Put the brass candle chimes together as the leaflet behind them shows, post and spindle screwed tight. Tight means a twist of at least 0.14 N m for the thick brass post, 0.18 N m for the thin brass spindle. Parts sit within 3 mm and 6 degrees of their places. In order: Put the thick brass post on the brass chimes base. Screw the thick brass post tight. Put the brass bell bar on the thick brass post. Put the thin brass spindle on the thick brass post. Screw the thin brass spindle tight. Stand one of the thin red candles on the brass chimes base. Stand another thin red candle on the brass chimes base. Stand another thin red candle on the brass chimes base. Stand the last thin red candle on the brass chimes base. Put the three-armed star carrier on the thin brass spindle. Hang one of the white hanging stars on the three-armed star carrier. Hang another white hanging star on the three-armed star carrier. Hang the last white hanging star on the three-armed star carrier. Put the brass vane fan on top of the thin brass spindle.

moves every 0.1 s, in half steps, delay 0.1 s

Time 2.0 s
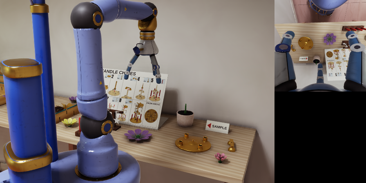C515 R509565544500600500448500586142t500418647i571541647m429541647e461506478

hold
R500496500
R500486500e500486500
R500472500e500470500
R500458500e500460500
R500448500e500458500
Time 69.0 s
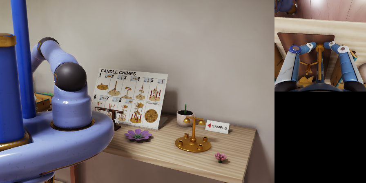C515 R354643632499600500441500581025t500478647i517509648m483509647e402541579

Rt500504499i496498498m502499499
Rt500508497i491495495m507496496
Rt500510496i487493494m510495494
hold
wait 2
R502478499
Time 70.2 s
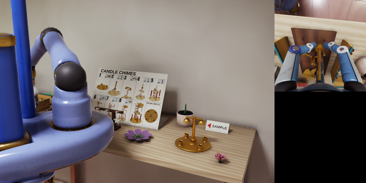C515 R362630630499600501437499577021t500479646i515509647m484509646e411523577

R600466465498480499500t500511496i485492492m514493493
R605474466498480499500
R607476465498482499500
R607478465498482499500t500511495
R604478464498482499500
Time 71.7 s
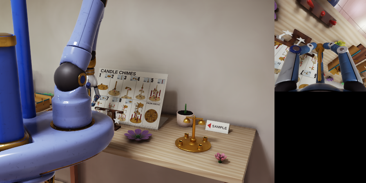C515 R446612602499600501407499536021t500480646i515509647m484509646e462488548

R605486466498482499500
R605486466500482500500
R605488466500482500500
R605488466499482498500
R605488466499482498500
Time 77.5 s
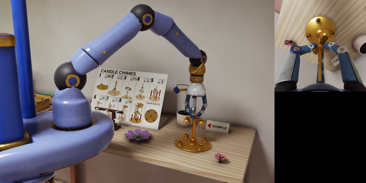C515 R564612563500600499552501585021t500482646i515510647m484511647e502507532

R499500498500606500500
R499500498500608500500
R499500498498608501500
R498500499498606499500
R498500499499606498500
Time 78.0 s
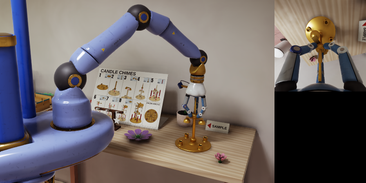C515 R564612563500600500600500501021t500481646i515510647m484511647e499507539

R497500497500608500500
R497500497500608500500
R497500497498606501500
R497500497498606501500
R498502499498606501500t499508497i483495492m515491492
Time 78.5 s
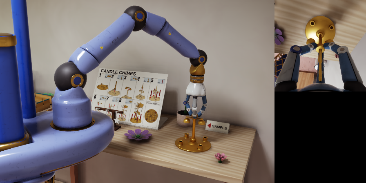C515 R565612563500600500555500416021t500481646i515510647m485511647e495509546

R498500499500608500500
R496500499500606500500t499508496m514492492
R496502499498606501500
R496502499498608501500
R496500499500608500500
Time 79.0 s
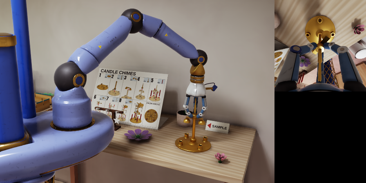C515 R565612562500600500458500409021t500481646i515510647m485510646e492512553

R498500499500600500500t499508496m513492493
R498500501498562501500
R498500501498522501500
hold
hold
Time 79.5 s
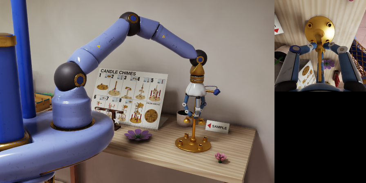C515 R564612562500600499415500448021t500480646i515510647m484510646e491514556

R498500501t499506497i488496494m510495495
Rt500502499i496499498m504498498
Rt500499500i501500500m499500500
Rt500499500i501501500m499501500
Rt500498500i501501500m498501500
Rt500498500i501502500m498501500
Rt500495500i505504500m495503500
Ri506504499
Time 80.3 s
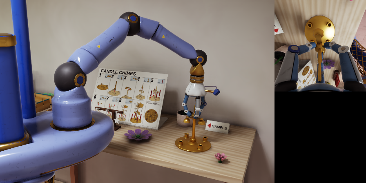C515 R564612562500600499415500447029t500476646i518511647m481511647e491514556

R500500500t500497500i505502500
Rt500500501
R500500500500498500500t500501500m499500500
R500496500500488500500
R500492500501472502500
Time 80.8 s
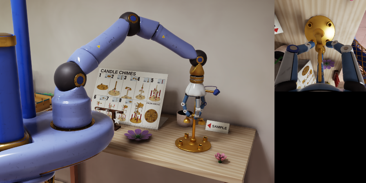C515 R564612563500600499417500444036t500474646i523513647m478513647e491513556

R499492498501438502500
R499498498502406499500
R500500500502390499500
R500498500500388500500
R500498500501388502500
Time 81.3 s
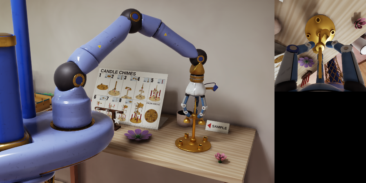C515 R564611562500600499486499401036t500474646i523513647m477513647e493510550

R500498500501388502500
R502500499500388500500
R502500499500388500500
R500498500501386502500
R500498500501386502500
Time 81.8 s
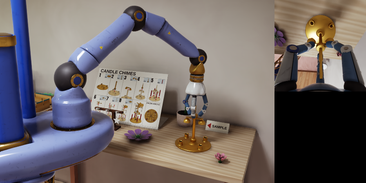C515 R564611562500600498580499439036t500474646i523513647m477513647e496507543

R500500500501388502500
R499500498501388502500
R500500500501388502500
R500498500500386500500
R500498500500386500500
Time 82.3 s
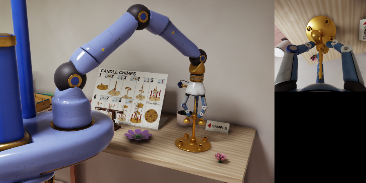C515 R564611562501600498592500540036t500474646i523513647m477513647e500506535

R500500500501388502500
R500500500501388502500
R500500500501386502500
R500500500501388502500
R500500500501388502500
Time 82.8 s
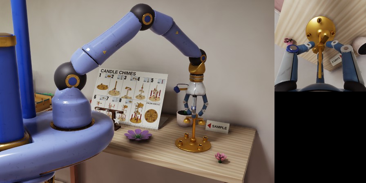C515 R564611562501600499509501600036t500474646i523513647m477513647e503507528

R500500500500388500500
R499500498500388500500
R498500499501388502500
R500500500501388502500
R500502500500386500500
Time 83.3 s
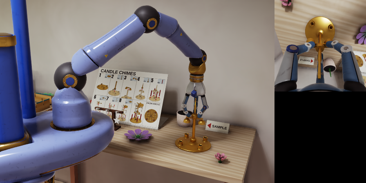C515 R564611562500600500418500557036t500474646i523513647m477513647e507509520

R500502500500386500500
R500502500501388502500
R500502500501396502500
R500500500500434500500
hold
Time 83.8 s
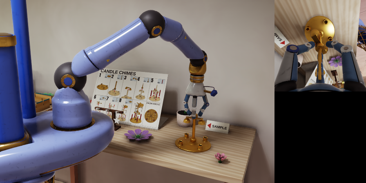C515 R564612562500600499405500469036t500474646i523513647m477513647e511512514

hold
hold
Rt500502500i497498500m502499500
Rt500504500i495497500m504497500
Rt500504500
Rt500504500i495497500m504497500
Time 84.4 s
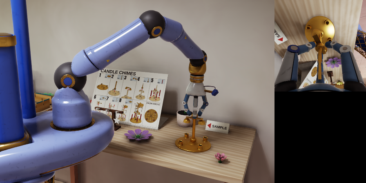C515 R564612562500600500405500468029t500478646i519511647m480511647e510512514

Rt500504500i495497500m505498500
Rt500504500i495497500m505498500
Rt500499500i499499499m505498500
Rt500503498i494497497m505497497
Rt500508496i489494494m510494494
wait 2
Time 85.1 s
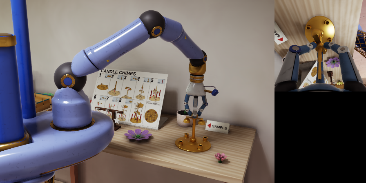C515 R564612562500600500405500468022t500480646i516509647m484509646e510512514

hold
Ri491494495
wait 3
R498496501500544500500
R498498501500588500500
R500498500500604500500
R500498500499608498500t500509497i488494495m509493495
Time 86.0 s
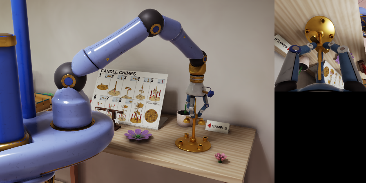C515 R564612563500600500402500520021t500480646i516508646m485509646e509510517

R499498498499608498500t500510496i487493494m511492494
R499498498500606500500t500511495i486493493m511491493
R499498498500606500500t500511495
R499498498499608498500
R499498498499606498500m512491493
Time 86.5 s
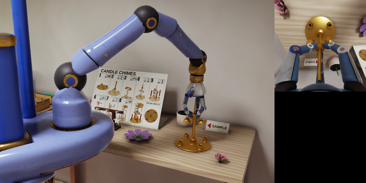C515 R564612563501600500464500593021t500481646i515509646m484509646e505507524

R499498498500608500500
R499498498500608500500
R499498498498606501500
R498498499498606501500
R498498499500606500500
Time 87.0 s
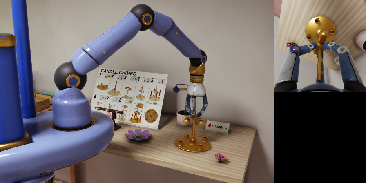C515 R564612563500600499560501580021t500481646i515509646m484510646e502507532

R497498497500606500500
R497498497500608500500i488491493m512489493
R498498499498608501500
R498498499498608501500
R498498499498606499500
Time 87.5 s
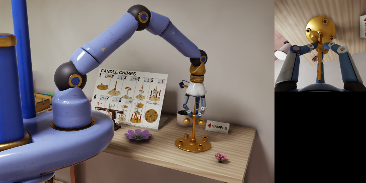C515 R565612563500600499600500491021t500481646i516509646m484510646e499507539

R495498497499606498500
R496498499500606500500
R496498499500606500500
R496498499498606501500
R496498501498608501500
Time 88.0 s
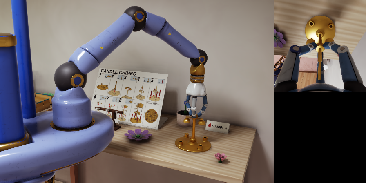C515 R565612562500600499546500411021t500481646i516509646m485509646e495509546

R496498501500608500500i485493493m510489494
R496498501500606500500
R496500501500606500500
R498500501500608500500
R496498501498608501500
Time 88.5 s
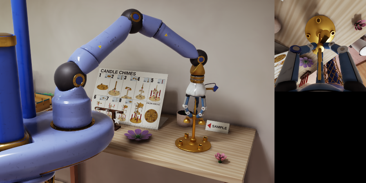C515 R564612562500600500449500414021t500481646i516509646m484509646e493511552

R496500501498600501500
R498500501500562500500
hold
R498498501500502500500
Rt500507497i491495496m507492495
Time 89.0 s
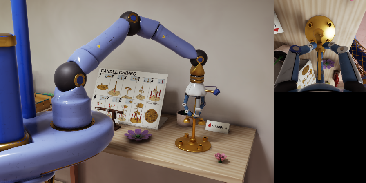C515 R564612562500600500415500447021t500480646i515509646m484508646e491513556

Rt500505498i494496497m505494497
Rt500502499i498499499m502498499
Rt500500499i500501500m500501500
Rt500499500i500501500m499501500
Rt500499500i501501500m498501500
R500500500t500498500i501501500m497501500
Rt500495500i505503499m495503500
Ri505503499
Rt500498500
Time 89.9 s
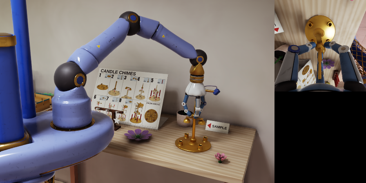C515 R564612563500600500415500447031t500475646i520511647m480511647e491513556

Ri502501500
R500498500500498500500m499501500
R500496500500490500500
R499496498500474500500
R499496498500438500500
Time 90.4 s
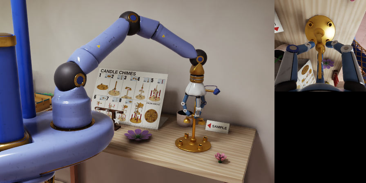C515 R564611563500600500419500442036t500474646i523513646m478513647e491512555

R500498500500404500500
R500498500500390500500
R500500500502388499500
R500498500502388499500
R500498500500388500500
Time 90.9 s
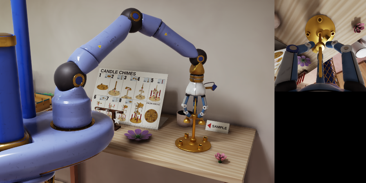C515 R564611562500600500496500400036t500474646i523513646m478513647e494509548

R500500500500388500500
R500500500502386499500
R500498500502386499500
R500498500500388500500
R502498499500388500500
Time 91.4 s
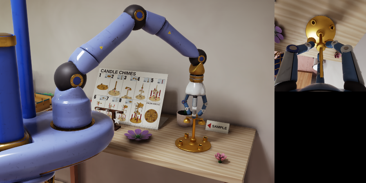C515 R564611562501600500586500449036t500474646i523513646m478513647e497506541

R500500500500388500500
R499500498500388500500
R500500500501388502500
R500500500501386502500
R500500500500388500500
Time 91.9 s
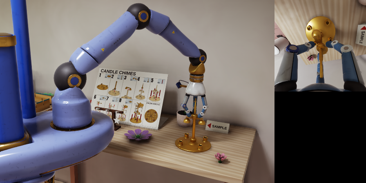C515 R564611562500600500587500549036t500474646i523513646m478513647e501506533

R500500500502388499500
R500498500500388500500
R499500498500386500500
R500500500500388500500
R500500500500388500500
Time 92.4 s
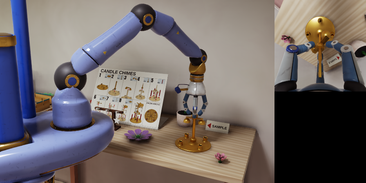C515 R564611562500600500499500600036t500474646i523513646m478513647e504507525

R500498500500388500500
R499500498501388502500
R500502500500388500500
R500502500500386500500
R500502500500386500500
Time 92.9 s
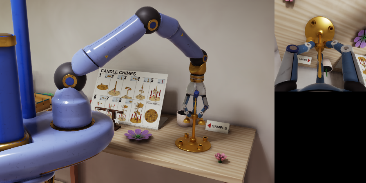C515 R564611563500600500412500548036t500474646i523513646m478513647e508510518

R500502500502388499500
R500500500502396499500
R500500500500436500500
R500500500500476500500
hold
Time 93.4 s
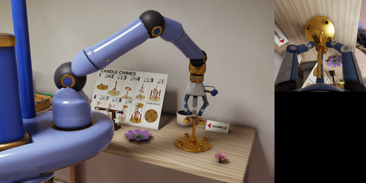C515 R564612562500600500405500469036t500474646i523513646m478513647e511512514

hold
hold
R500502500t500502500i498499500m503498500
Rt500504500i496498500m504497500
Rt500504500m504497500
Rt500504500i496498500m505497500
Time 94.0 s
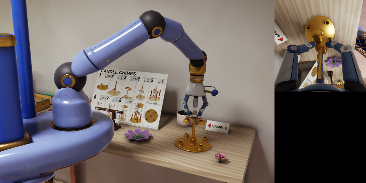C515 R564612563500600500405500468031t500477646i521512646m480511647e511512514

Rt500504500i496498500m505498500
Rt500505500i496498500m505498500
R499500498t500499500i496498500m501500500
Rt500503499i497498499m504497498
Rt500507497i492495496m510494495
Rt500512495i488493493m515492492
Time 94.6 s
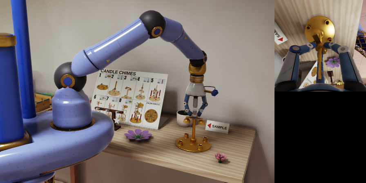C515 R564612563500600500405500468022t500480647i516509646m484509647e511512514

R500500500t500512495i488493493m515492492
hold
R500498500500508500500
R500498500500544500500
R499498498500584500500
R499498498498604501500
R499500498498608501500
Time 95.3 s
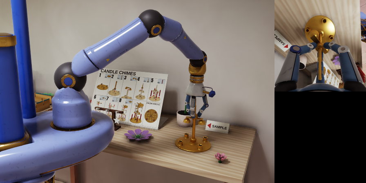C515 R564612563500600500401500510021t500480647i516509646m485509646e509510517

R499498498500608500500
R499498496500608500500
R499500496498608501500
R497500497498606501500
R497498497500606500500
